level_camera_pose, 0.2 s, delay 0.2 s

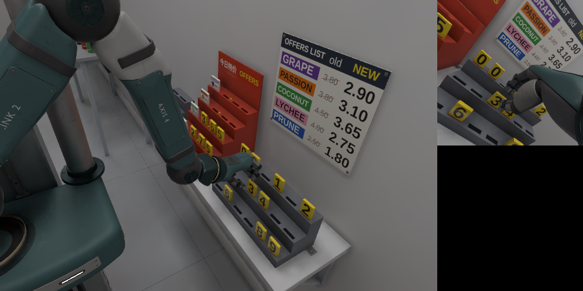R 90 543 576, 36 91 22, 78 -42 47, 21, tips 16 29 124, 24 65 126, 7 65 125. Base. Camera 688, 1 60 80, 100 -2 0
R522636394536591522578458547021t500500500i500500500m500500500 B500500500

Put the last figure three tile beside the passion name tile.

Ri500500499m500501500 B498500500
